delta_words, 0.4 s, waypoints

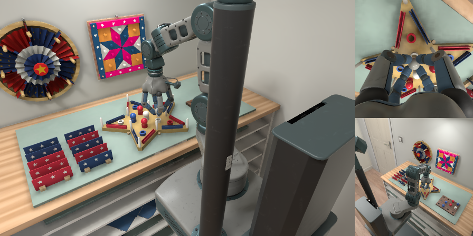R -86 542 894, 1 100 0, -96 1 -29, 21, tips 0 -20 156, 20 0 156, 0 20 156, -20 0 156. Base. Camera 630, -1 55 84, 100 1 0

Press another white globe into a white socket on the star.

R left 1 down 6 near 1 ccw 1 tipleft 1 close 15t500519490i471500482m500470481r529500482 B500500500
